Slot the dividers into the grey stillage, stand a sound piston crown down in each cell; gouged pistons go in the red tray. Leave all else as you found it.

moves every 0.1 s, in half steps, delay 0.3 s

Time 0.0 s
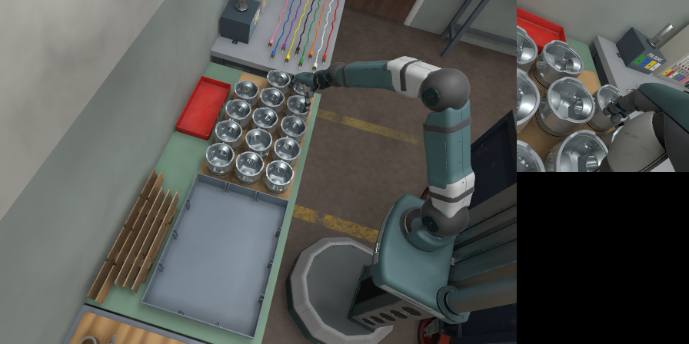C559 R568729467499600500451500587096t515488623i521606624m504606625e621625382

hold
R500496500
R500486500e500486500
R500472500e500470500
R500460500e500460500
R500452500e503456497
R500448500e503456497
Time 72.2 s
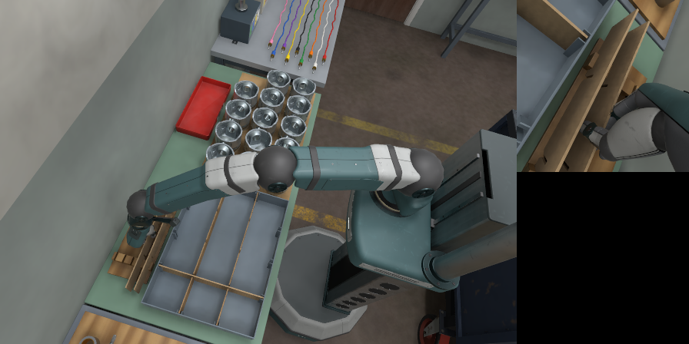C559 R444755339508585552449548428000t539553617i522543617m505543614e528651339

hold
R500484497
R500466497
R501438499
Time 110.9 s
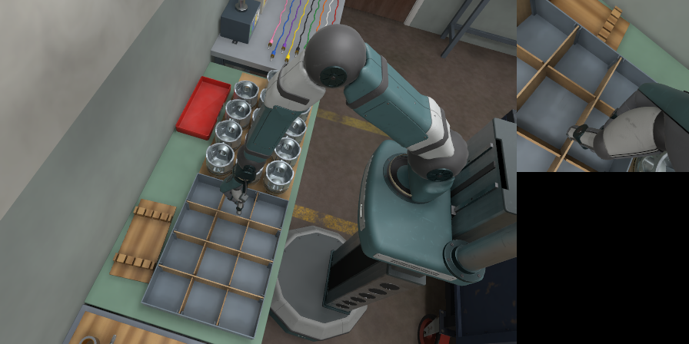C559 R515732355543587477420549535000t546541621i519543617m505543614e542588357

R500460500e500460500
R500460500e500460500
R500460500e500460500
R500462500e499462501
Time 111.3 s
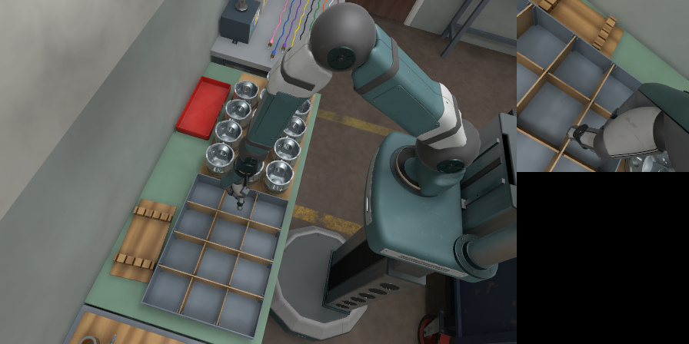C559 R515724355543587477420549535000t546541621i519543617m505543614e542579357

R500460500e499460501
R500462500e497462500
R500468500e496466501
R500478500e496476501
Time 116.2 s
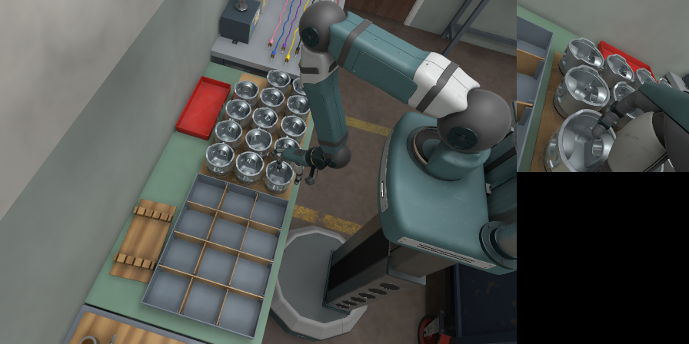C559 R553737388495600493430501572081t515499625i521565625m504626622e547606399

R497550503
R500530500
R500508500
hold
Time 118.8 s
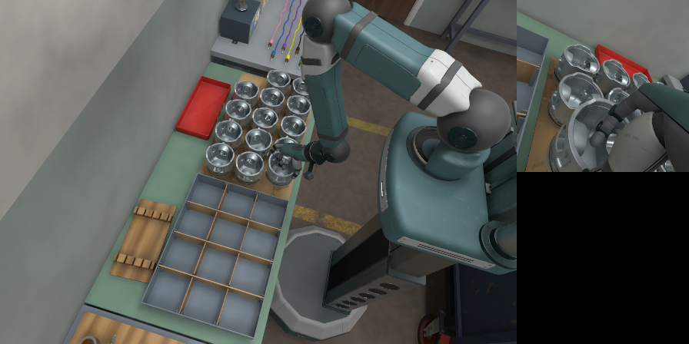C559 R551730389495600493430502572060t516507625i520549620m503615623e547597399

R434496425500464500500
R419500409500458500500
R411498397501456501500
R410494393500456503500
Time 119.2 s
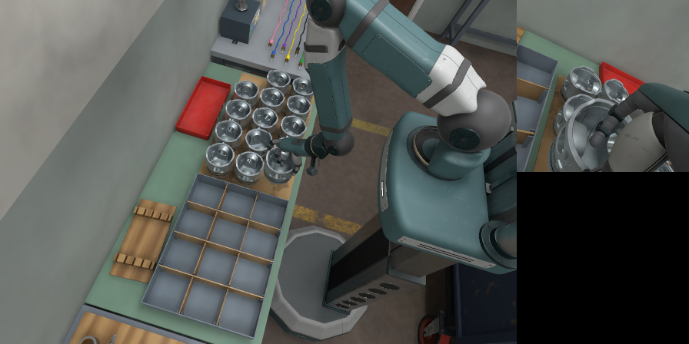C559 R546720383496600493423501564060t515507625i520549620m503615623e544586390

R409494391499460501500
R407496392499462501500
R407496392500466503500
R409494391500470503500
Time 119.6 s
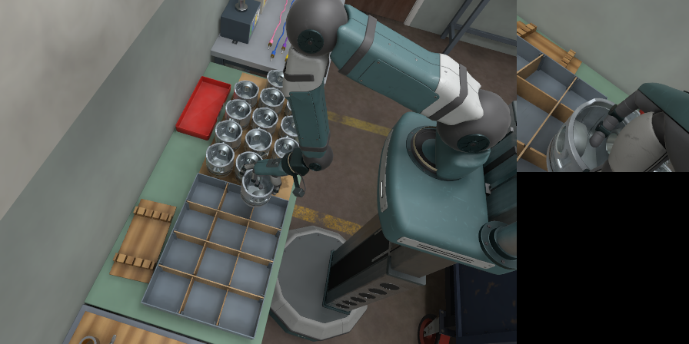C559 R528721362498600492406501535060t515507625i520549620m503615623e534583365

R409494391499472501500
R409494394499474501500
R409494394500476503500
R409494394500480503500
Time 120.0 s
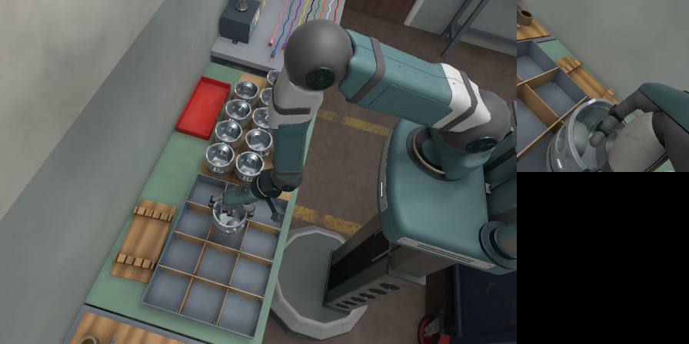C559 R508721338501600491400502510060t515507625i520549620m504615623e532580344

R410494395499482501500
R414498400500484503500
R422504412500486503500
R446516438500492503500
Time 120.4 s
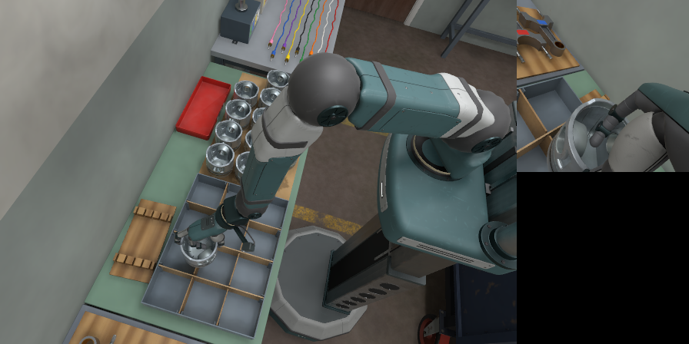C559 R488722315503600492400502492060t515507625i520549620m504615623e533583329

R469524466498496504500
R486528488m501476503
R494524500
R501514504
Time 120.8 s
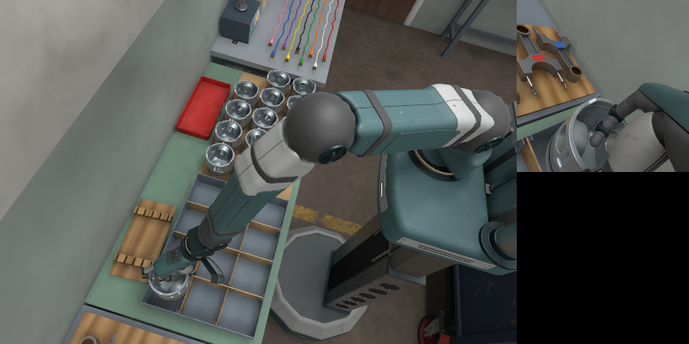C559 R472724296504600492402502481060t515507625i520549620m504615623e533591320

hold
R500492503
R500492503500500500500
hold
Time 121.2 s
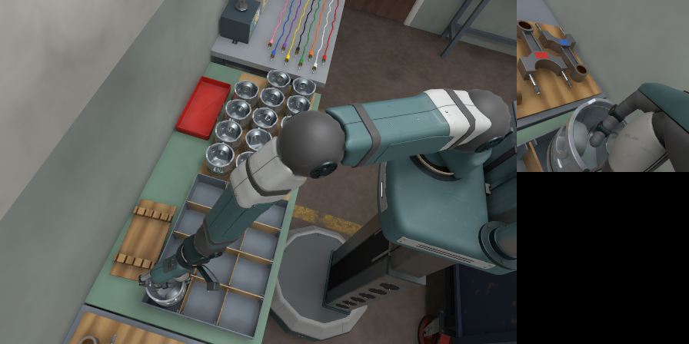C559 R470731294503600492402501481060t515507625i520549620m503615623e532598319

hold
R501492501500500503500
hold
R499494501
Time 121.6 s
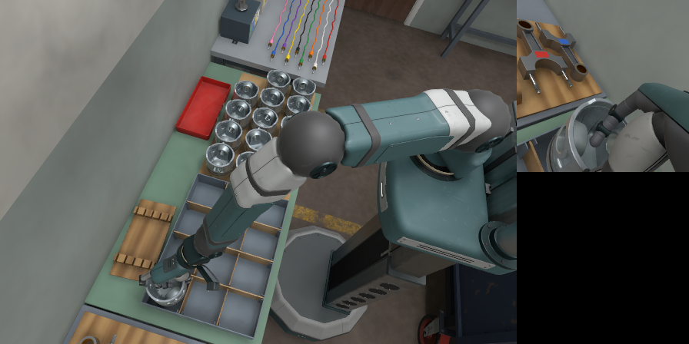C559 R470731294503600492402502481060t515507625i520549620m503615623e532598319

R494500503
R494504503
R497506503
R500514503
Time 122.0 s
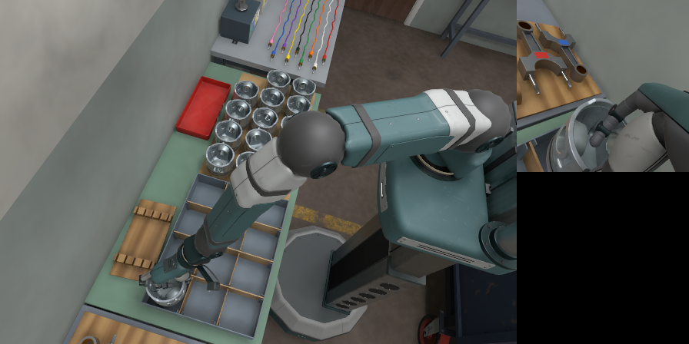C559 R470731294503600492402501481060t515507625i520549620m503615623e532599319

R500526503
R500538503499502501500
R500550503497504500500
R500548503
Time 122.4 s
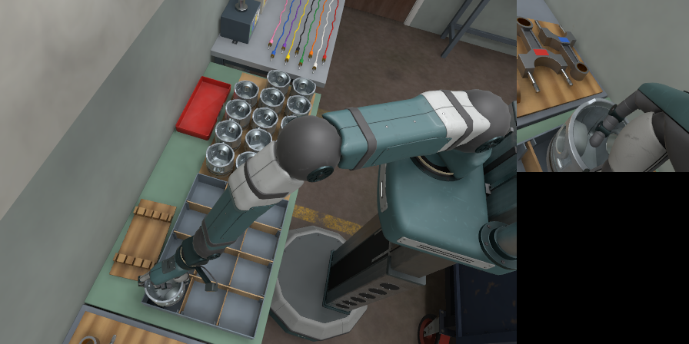C559 R469734294503600492402501481060t515507625i520549620m503615623e532602319

R500536503499502501500
R500518503
R501504504
hold
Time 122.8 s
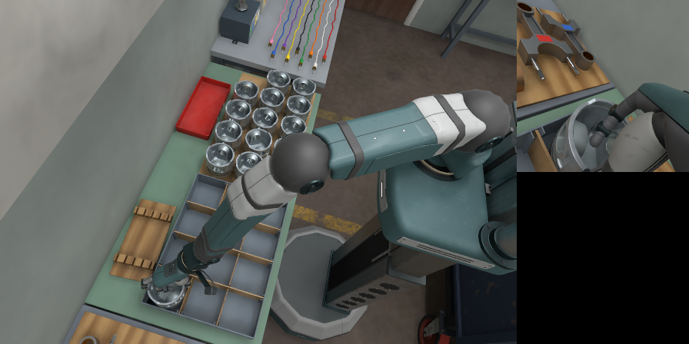C559 R469745294504600491402502483060t515507625i520549620m503615623e531613319

hold
hold
hold
Rt502489500i501513505m500511496
Rt503487500m500514495
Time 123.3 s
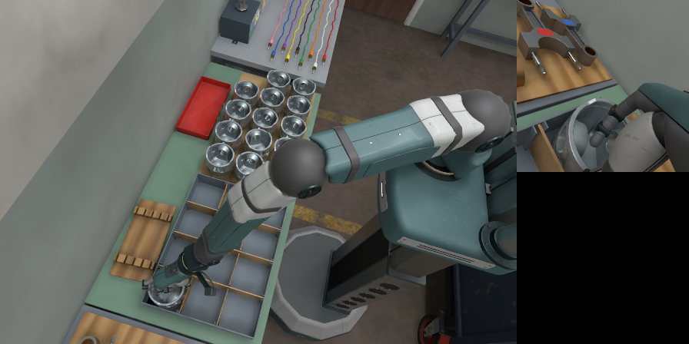C559 R469748294503599490401501483060t515507625i520549620m503615623e532617320

Rt504485499i501513504m500514494
R501504501t501493499m500508497
Rt498502499i500503501m501500501
Rt497505500m501496503
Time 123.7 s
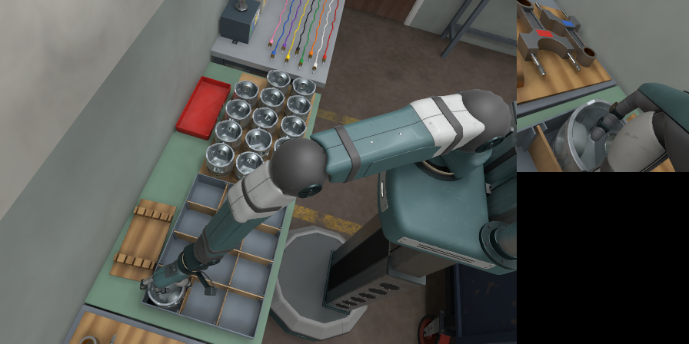C559 R469748294503599490401501483081t517497625i521560624m503626620e532616320

Rt498505500
hold
hold
hold
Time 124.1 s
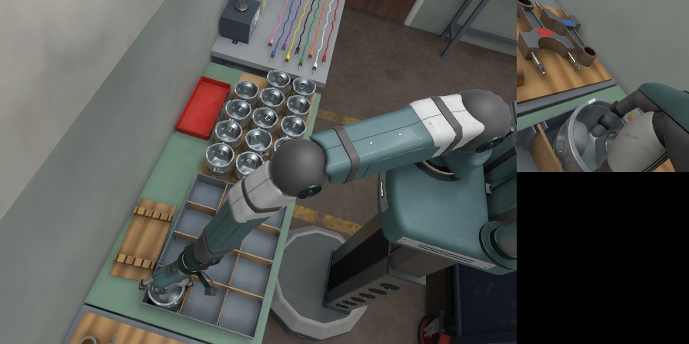C559 R469748294503599490401501483084t516497625i521565626m504627620e532617320

R500484500
R501462501
R505438509500502497500
R512426519500504497500
R528442548500508500500
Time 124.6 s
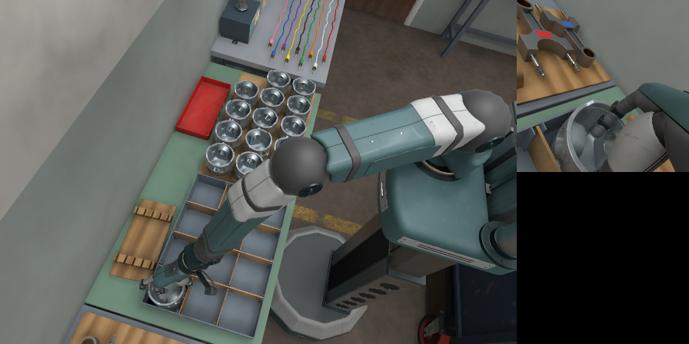C559 R469746294503599490401501483081t516499625i521565626m504626621e532615320

R543470577499514501500
R554490600497520500500
R561498615499524499500
R565500619499526499500
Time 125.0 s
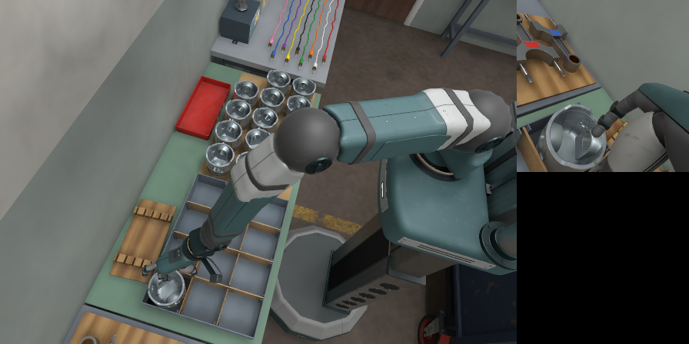C559 R473733302502599490401501488081t515499625i521565626m504626621e531600322

R568502622499528499500
R565500622499530501500
R565500622499530501500
R567502623499532499500
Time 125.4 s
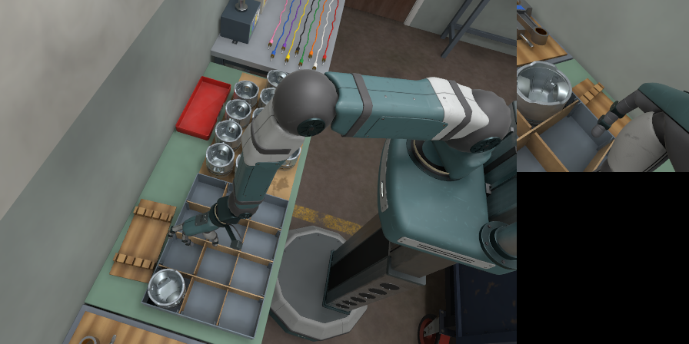C559 R487732326500599487400501506081t515499625i521565626m504626621e529593334

R567502623499534499500
R567502623499536501500
R568502625499538501500
R568502625499540501500
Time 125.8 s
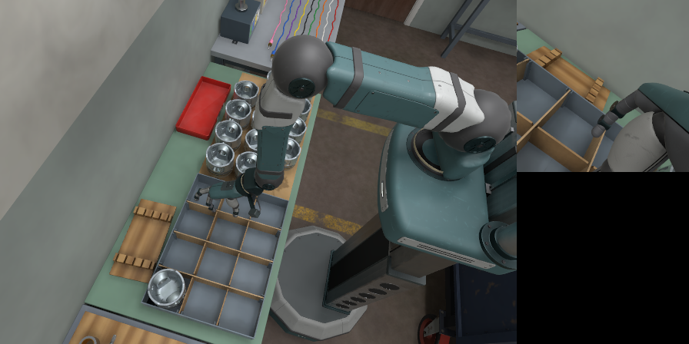C559 R501732352497599486405501530081t515499625i521565626m504626621e529592352

R567504621500538500500
R563508610500536500500
R554514597500532500500
R537520567500522500500
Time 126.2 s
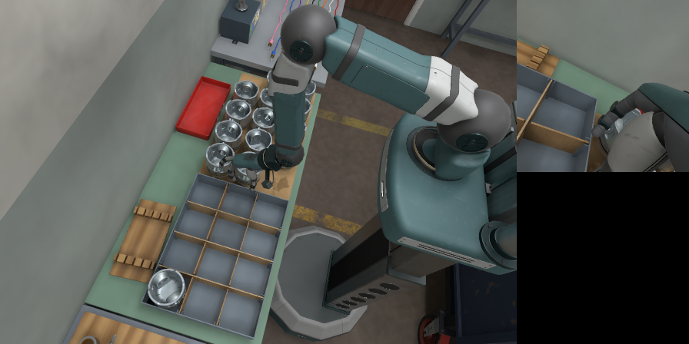C559 R515732378491599486417500556081t515499625i521565626m504626621e534593374

R521522538500510500500
R508514517503504500500
hold
R501500501500500500500
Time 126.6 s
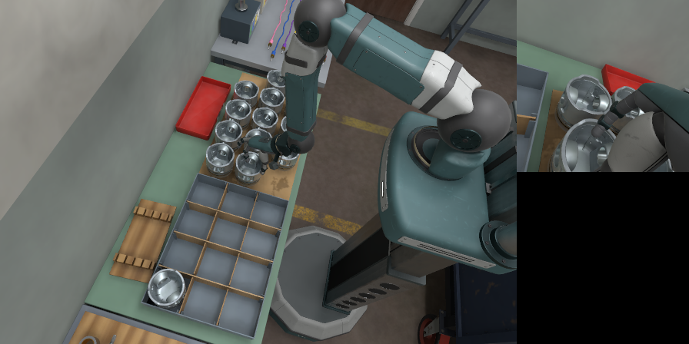C559 R525736395488599487430501572081t515499625i521565626m504626621e541597391

R501500501
R501504501
R499522501
R499542501
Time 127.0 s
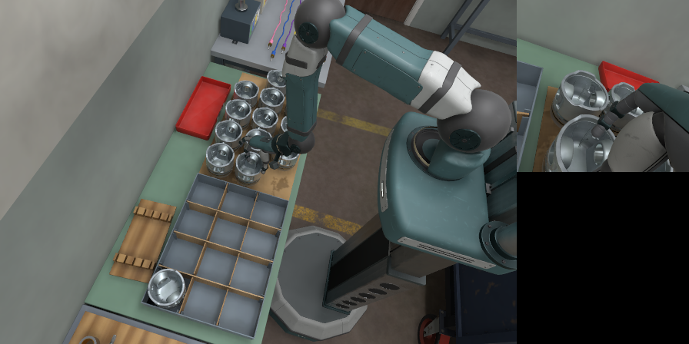C559 R525737397488599488431500573081t515499625i521565626m504626621e542599392

R500552500
R500550500
R500530500
hold
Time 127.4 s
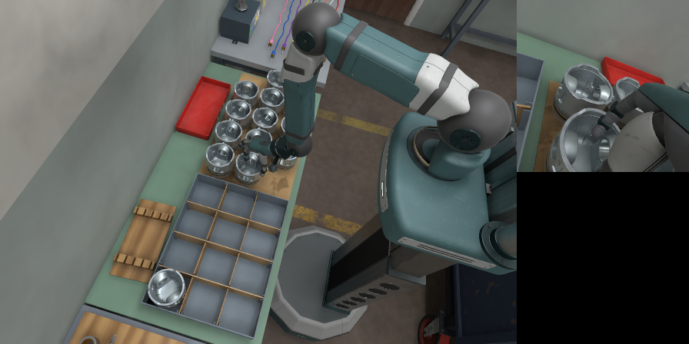C559 R525743397488599488431500573081t515499625i521565626m504626621e542603393

hold
Rt500504500i500505500m500475505
Rt500510500m500469505
Rt500510500
Rt499500500i500498500m500496501
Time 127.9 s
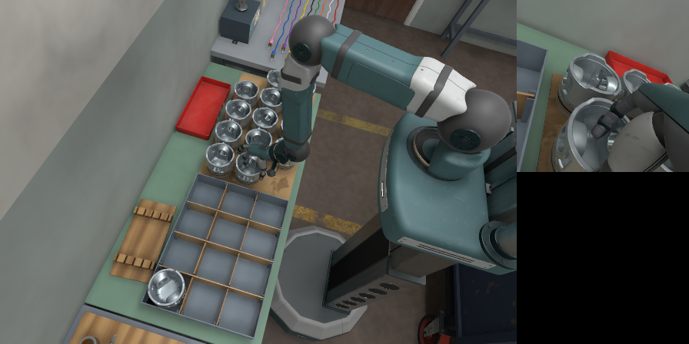C559 R525749397488599488431500572081t515499625i521565626m504626621e542610393

Rt500512501i499491498m500495501
Rt500523500i499485496m501490502
Rt501530498i499483494m501486502
Ri500489496m501484502
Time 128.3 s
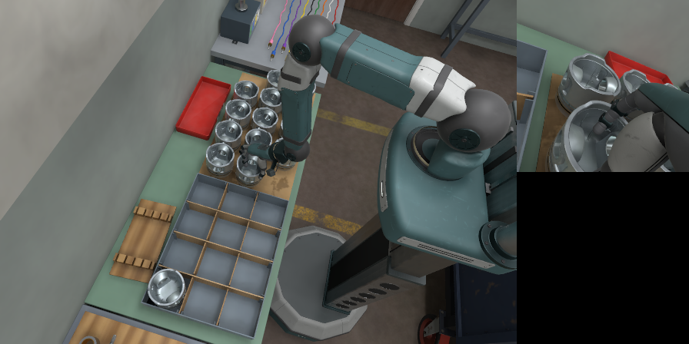C559 R525749397488599488431500572074t516500624i521568626m504611624e542610393

Ri500494498m500481503
Rm500480503
R497496503t499525497m501479503
R497484503
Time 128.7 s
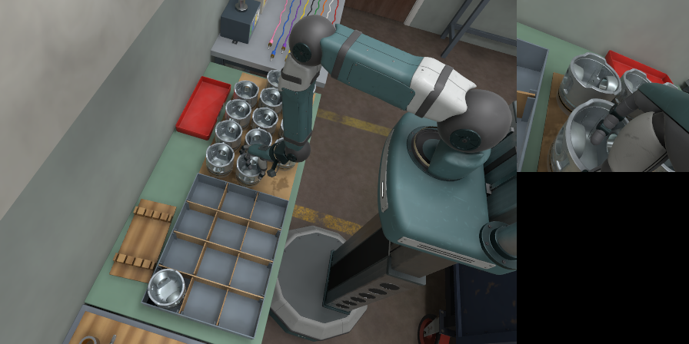C559 R526749396488599488431500572062t516506625i520551620m504614623e542610393

R500464503
R500426503
R501390501
R497382497
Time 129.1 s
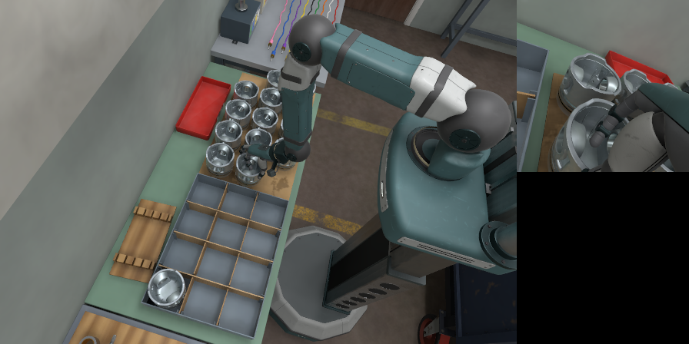C559 R525748397488599488431501572060t516507625i520549620m503615623e542609393

R495398488500496500500
R481430471500490500500
R467462449500482500500
R448484420500472500500
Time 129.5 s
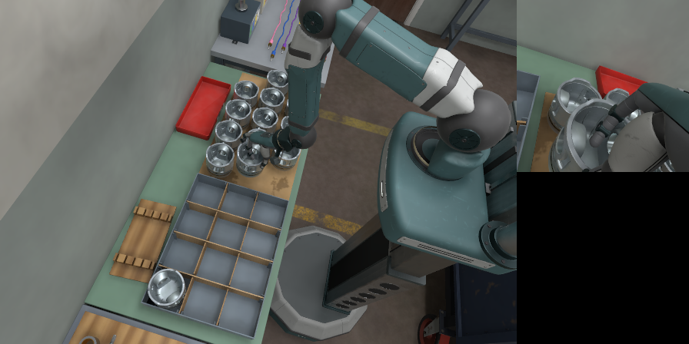C559 R525728397488599488431500572060t516507625i520549620m503615623e543590391

R431494395501466501500
R425500382500462503500
R424500375500462500500
R422498373499464501500
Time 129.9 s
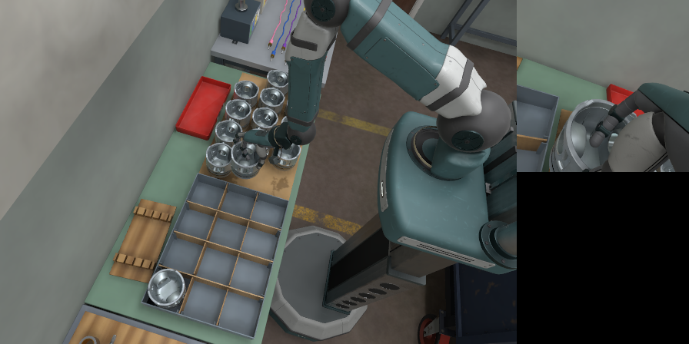C559 R518719386490599487422501563060t516507625i520549620m503615623e541580381

R421498375500466503500
R422498373500468503500t499523498m502477503
R422498373499470501500
R425500379499472501500
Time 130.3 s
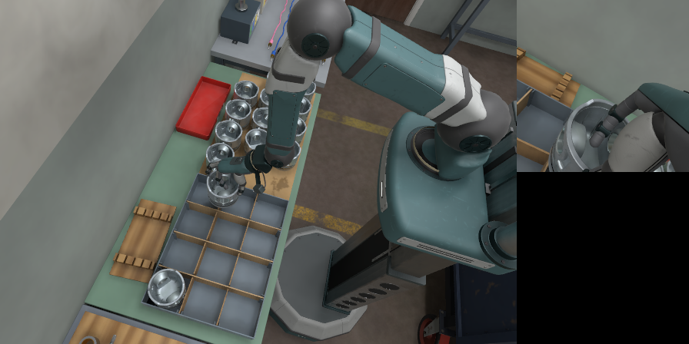C559 R502720359495599485408501539060t516507625i520549620m503615623e533580360

R431506389500476503500
R450516418500484503500
R470526452499490501500
R487530480
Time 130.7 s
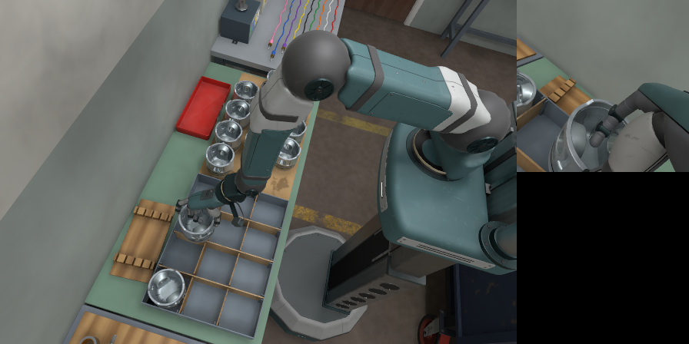C559 R485722332498599484401501516060t515507625i520549620m503615623e531583341

R496528496
R500514503
hold
R500494503
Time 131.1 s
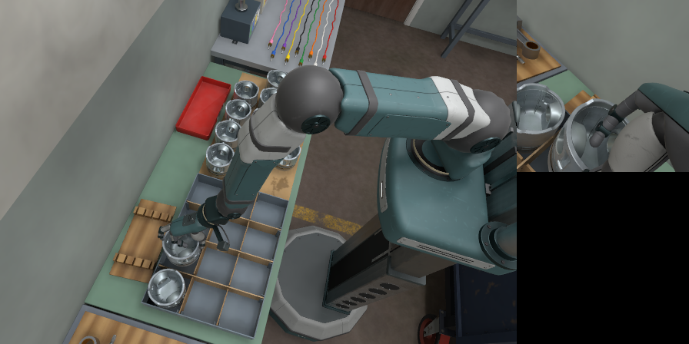C559 R477728320500599484400501508060t515507625i520549620m503615623e530591333

hold
hold
hold
R501492504
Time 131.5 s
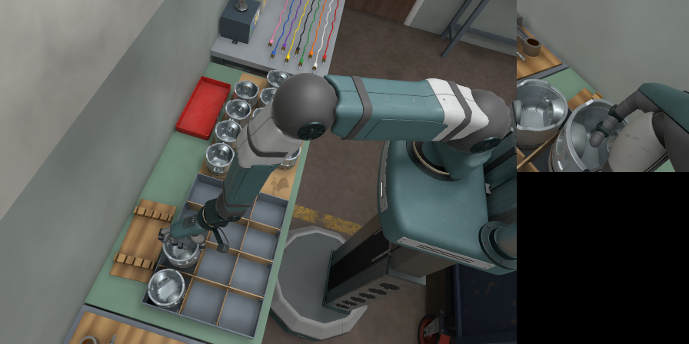C559 R477731320499599483400501508060t515507625i520549620m503615623e529594333

R500492506
R500492506
hold
hold
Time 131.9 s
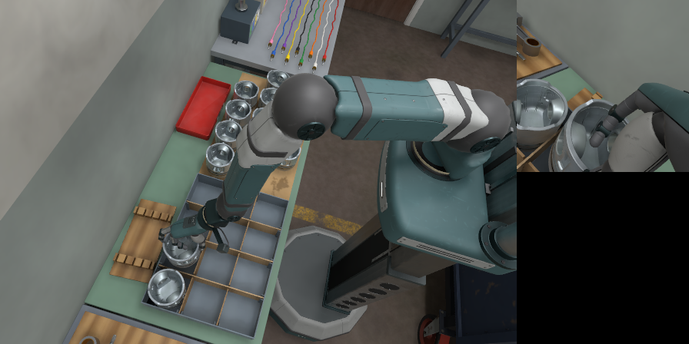C559 R477731320499599483400501508060t515507625i520549620m503615623e529594333

R499496501
R497498500
R497498500
R496498501
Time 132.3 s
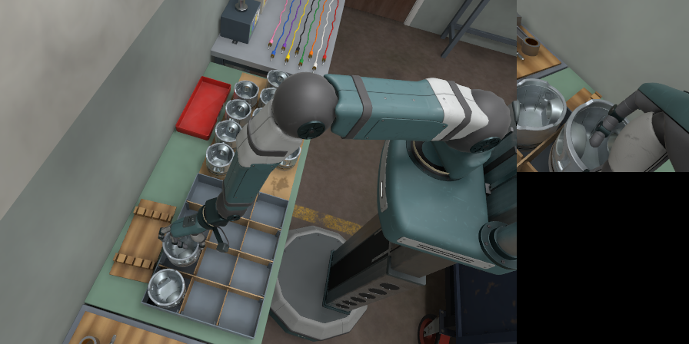C559 R477730320499599483400501508060t515507625i520549620m503615623e529594333

R499502501
R500508503
R500520503
R500532503499502501500
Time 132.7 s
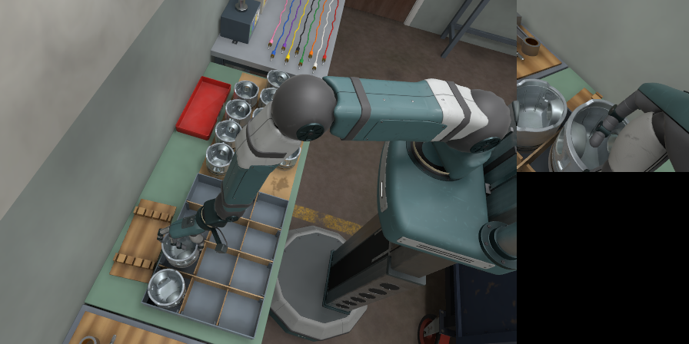C559 R476731320499599483400501508060t515507625i520549620m503615623e529595333

R503546503
R501552504497504503500
R503544506
R501528504
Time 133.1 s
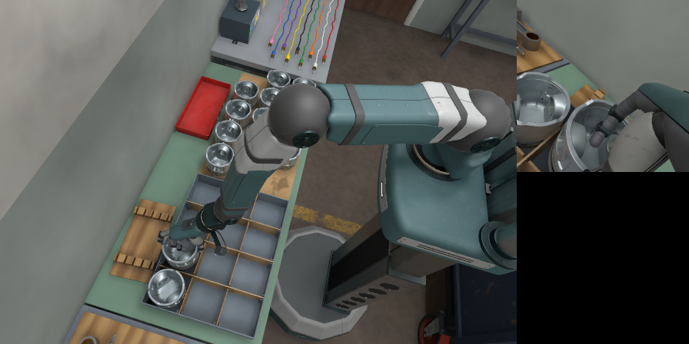C559 R476737320500599483400501509060t515507625i520549620m503615623e528601333

R500510503
hold
hold
Rt501494500i501505503m500504499
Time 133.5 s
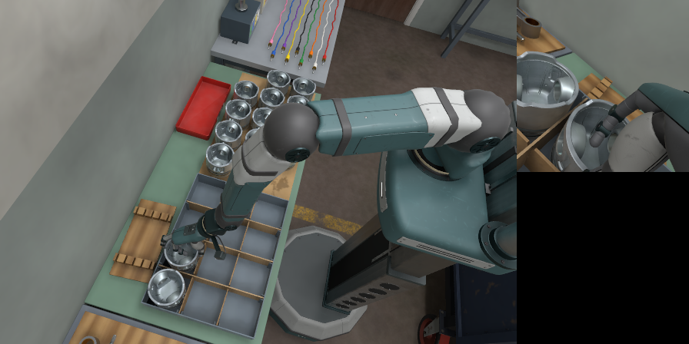C559 R476748320499598482401501510060t515507625i520549620m503615623e528611333

Rt503487500i501513505m500514495
Rt504486499i501513505
R504504502t502489498i500510502m500511495
Rt499500499i500505501m501502500
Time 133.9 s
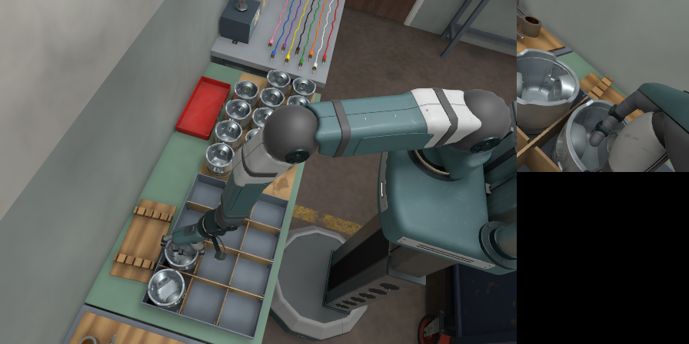C559 R476748320498598482401500510065t515504625i521552622m503616623e528612333

R500502500t498505500m501498502
Rt498506501m501496503
hold
Rt499502500
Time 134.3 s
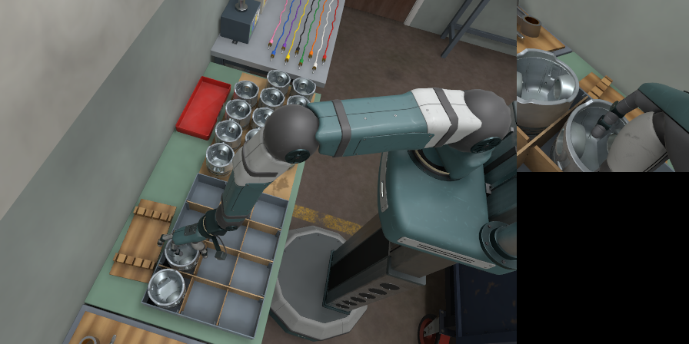C559 R476748320498598482401500510088t517494624i521564625m504629619e528612334

hold
hold
hold
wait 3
R500502500
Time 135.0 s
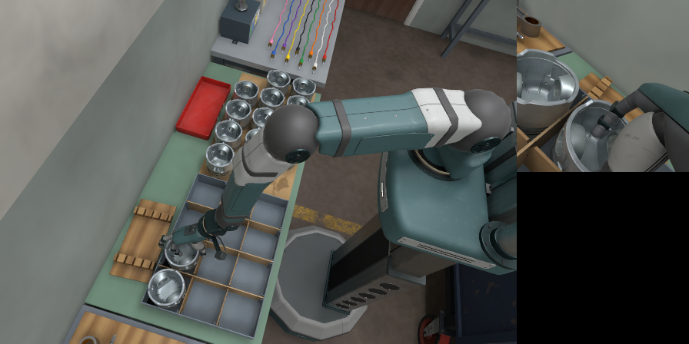C559 R476748320498598482401500510081t515499624i521565625m504625621e528612333

hold
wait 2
R500482500
R501460501
R502438509500502500500
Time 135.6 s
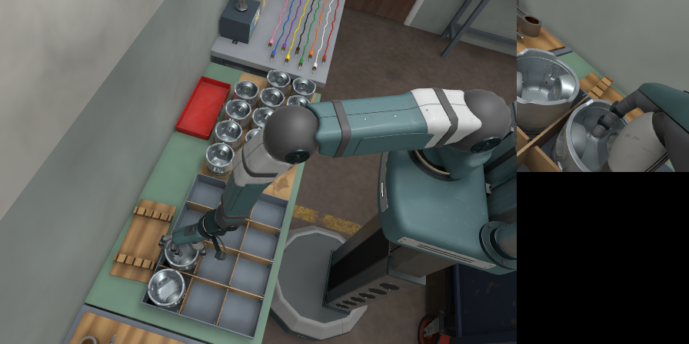C559 R476748320498598482401500510081t515499624i521565625m504625621e528612333

R506426522
R515444552506504500500
R526470585507506499500
R533490611510510496500
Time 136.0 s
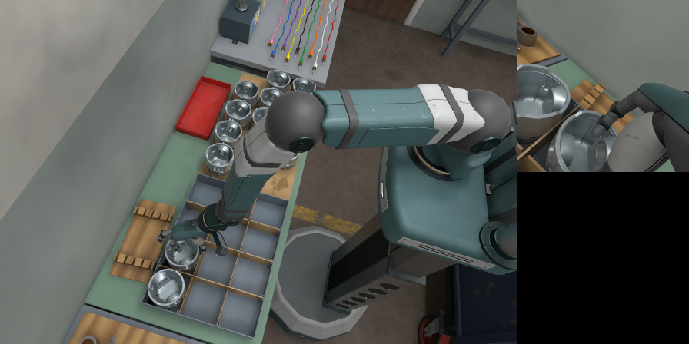C559 R477738322498598482401500511081t515499624i521565625m504625621e528604334

R534498626511512498500
R537500629513512496500
R537500632513512496500
R538500633512514495500
